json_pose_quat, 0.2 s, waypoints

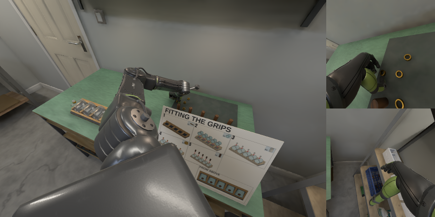R 507 -189 505, 0 0 -100, 100 0 0, 96, tips 15 -12 123, 21 106 124, 4 106 125, -13 107 122, -28 104 102. L 410 629 14, 1 -1 -100, -10 -100 1, 16, tips 17 -25 106, 17 -69 108, 6 -43 74, -10 -40 66, -21 -39 59. Base. Head 66 46. Camera 55 76 615, 28 63 -72, 91 -41 0
{"right": {"position": [0.507, -0.189, 0.505], "rotation": [0.001, -0.707, -0.707, 0.001], "gripper": 0.096, "thumb": [0.015, -0.012, 0.123], "index": [0.021, 0.106, 0.124], "middle": [0.004, 0.106, 0.125], "ring": [-0.013, 0.107, 0.122], "little": [-0.028, 0.104, 0.102]}, "left": {"position": [0.410, 0.629, 0.014], "rotation": [0.003, 0.999, -0.048, 0.003], "gripper": 0.016, "thumb": [0.017, -0.025, 0.106], "index": [0.017, -0.069, 0.108], "middle": [0.006, -0.043, 0.074], "ring": [-0.010, -0.040, 0.066], "little": [-0.021, -0.039, 0.059]}, "base": [0.000, 0.000, 0.000], "head": [1.152, 0.804]}

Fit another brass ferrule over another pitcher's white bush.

{"right": {"position": [0.506, -0.189, 0.505], "rotation": [0.000, -0.707, -0.707, 0.001]}, "left": {"position": [0.410, 0.629, 0.006], "rotation": [0.003, 0.999, -0.047, 0.004], "gripper": 0.017, "index": [0.017, -0.069, 0.107], "middle": [0.006, -0.044, 0.074]}, "head": [1.150, 0.803]}
